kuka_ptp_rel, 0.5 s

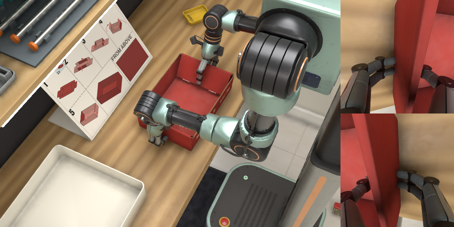R joints -7 -3 90 11 -83 91, 378 -162 24, 2 24 -97, -4 -97 -24, 46, tips 0 -57 143, 12 6 140, -12 6 139. L joints -3 -8 85 6 -83 86, 392 133 22, -1 -23 -97, -5 -97 23, 37, tips 0 44 144, 12 -10 139, -12 -10 138. Torso joints 889. Base. Camera -25 732 1202, 31 -48 -82, -88 -47 -5

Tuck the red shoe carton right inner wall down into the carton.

R: PTP_REL {A1 -0.03, A2 0.15, A3 0.07, A4 0.41, A5 -0.05, A6 -0.04}
R: GRIP(28.4)
R: SET_thumb({thumb_x 0.0, thumb_y 0.6, thumb_z -1.1})
R: SET_index({index_x 0.0, index_y -1.3, index_z -0.8})
R: SET_middle({middle_x 0.0, middle_y -1.3, middle_z -1.0})
L: PTP_REL {A1 -0.01, A2 -0.20, A3 0.08, A4 -0.21, A5 -0.03, A6 0.02}
L: GRIP(65.1)
L: SET_thumb({thumb_x 0.0, thumb_y 6.9, thumb_z 0.0})
L: SET_index({index_x 0.0, index_y -24.4, index_z -9.4})
L: SET_middle({middle_x 0.0, middle_y -23.3, middle_z -7.9})
